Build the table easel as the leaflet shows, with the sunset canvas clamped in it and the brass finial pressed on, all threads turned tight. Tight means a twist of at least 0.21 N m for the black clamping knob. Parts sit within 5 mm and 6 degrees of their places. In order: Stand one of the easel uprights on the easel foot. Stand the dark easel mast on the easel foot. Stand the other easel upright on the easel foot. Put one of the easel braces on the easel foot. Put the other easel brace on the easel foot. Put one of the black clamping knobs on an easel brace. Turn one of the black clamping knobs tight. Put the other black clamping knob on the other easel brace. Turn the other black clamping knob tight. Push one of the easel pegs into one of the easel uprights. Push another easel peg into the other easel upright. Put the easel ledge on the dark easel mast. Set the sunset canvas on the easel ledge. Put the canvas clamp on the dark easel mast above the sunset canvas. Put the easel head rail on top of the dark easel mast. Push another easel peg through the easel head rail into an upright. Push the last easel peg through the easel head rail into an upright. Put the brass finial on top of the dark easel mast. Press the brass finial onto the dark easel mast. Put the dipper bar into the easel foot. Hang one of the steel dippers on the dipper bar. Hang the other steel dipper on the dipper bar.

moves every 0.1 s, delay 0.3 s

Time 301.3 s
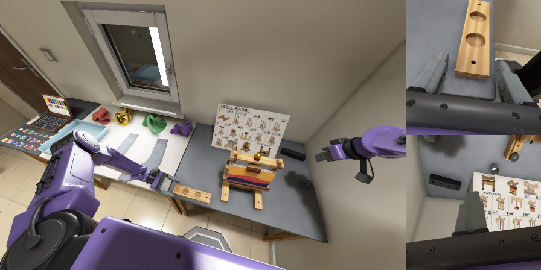C550 R619624320496594534401500488000e609523235 L463695312586545476473501404049e402589308

L500500500500500500490
L500498500500500500490
L500487500
L502474499
L514462496
L530456491
L546458486499499499500
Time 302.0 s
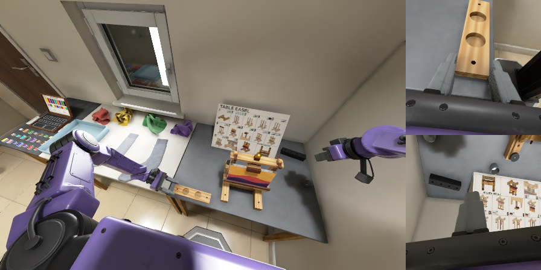C550 R619624320496594534401500488000e609523235 L463692312586545477474501404049e400585307

L557464483
L564474481499498499500
L567482481
L567492480500498499500
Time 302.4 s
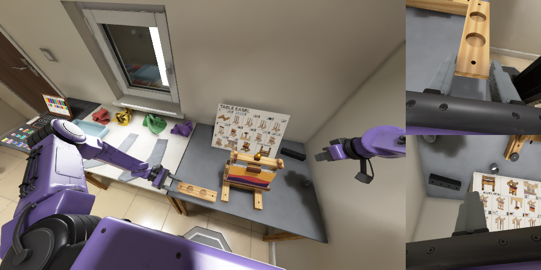C550 R619624320496594534401500488000e609523235 L475677309586546477475500403049e399574308

L567501480
L566511481500498499500
L564517484
L556518494
